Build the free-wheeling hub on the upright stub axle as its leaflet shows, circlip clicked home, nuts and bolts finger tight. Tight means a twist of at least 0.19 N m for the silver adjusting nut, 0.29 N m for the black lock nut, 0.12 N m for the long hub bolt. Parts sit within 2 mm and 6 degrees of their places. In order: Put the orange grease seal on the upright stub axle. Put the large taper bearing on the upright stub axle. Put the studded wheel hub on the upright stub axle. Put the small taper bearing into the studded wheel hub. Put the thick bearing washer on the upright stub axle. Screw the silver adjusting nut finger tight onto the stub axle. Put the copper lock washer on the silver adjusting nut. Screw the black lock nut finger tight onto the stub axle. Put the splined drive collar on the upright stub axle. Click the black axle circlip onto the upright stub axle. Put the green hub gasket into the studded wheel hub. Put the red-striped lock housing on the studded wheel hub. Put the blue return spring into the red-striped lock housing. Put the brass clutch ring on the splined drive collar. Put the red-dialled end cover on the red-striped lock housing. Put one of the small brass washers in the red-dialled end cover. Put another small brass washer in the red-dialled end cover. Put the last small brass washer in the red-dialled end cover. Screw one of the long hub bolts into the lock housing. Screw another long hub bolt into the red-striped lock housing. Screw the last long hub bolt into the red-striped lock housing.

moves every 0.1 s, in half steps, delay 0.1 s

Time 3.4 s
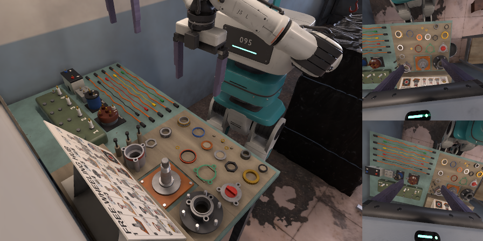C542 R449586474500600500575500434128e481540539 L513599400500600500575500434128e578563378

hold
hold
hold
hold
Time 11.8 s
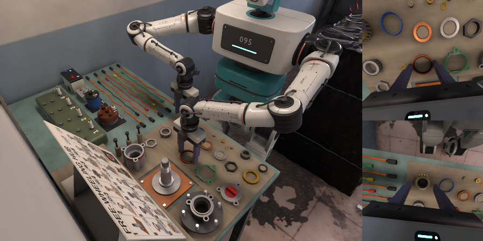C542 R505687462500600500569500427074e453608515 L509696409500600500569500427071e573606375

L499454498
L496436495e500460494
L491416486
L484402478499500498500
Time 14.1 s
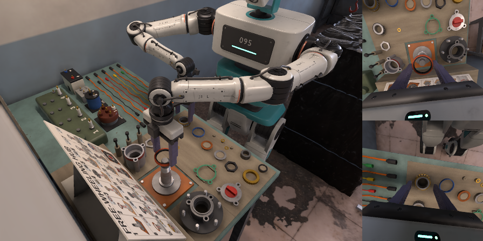C542 R505687462500600500569500427074e453609515 L488656377500600500569500427071e562589384

L501556502
L500570500
L500578500
L500578500
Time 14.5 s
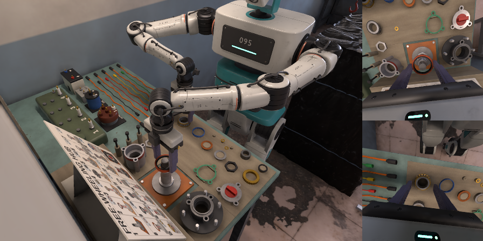C542 R505687462500600500569500427074e453609515 L488669377501600500569500427071e562597384

L500574500e496534508
L499568498e496530512
L498556501
L500542500
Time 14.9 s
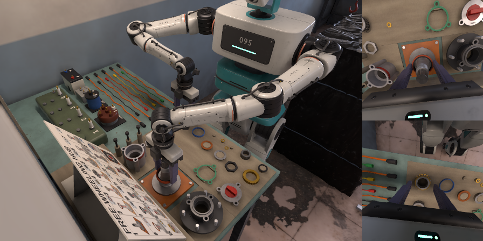C542 R505687462500600500569500427074e453609515 L488685377501600500569500427071e561605387

L500528500
L500518500
L500516500
L500514500
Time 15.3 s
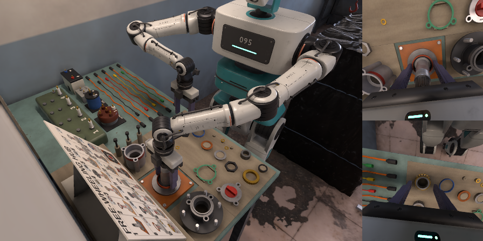C542 R505687462500600500569500427074e453609515 L488691377500600500569500427071e560608388

hold
hold
L500500500
hold
hold
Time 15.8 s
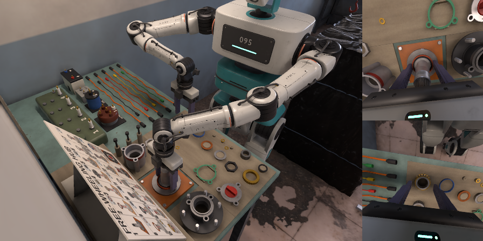C542 R505687462500600500569500427074e453609515 L488692377500600500569500427071e560608388

hold
R500514500 L500500500500500500514
R500530500 L500500500500500500510
R501536502
R501534502
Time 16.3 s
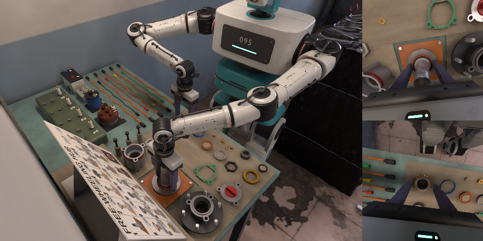C542 R505693462500600500569500427074e454611515 L488692377500600500569500427071e560608388

R502526499
R500518500
hold
R500502500
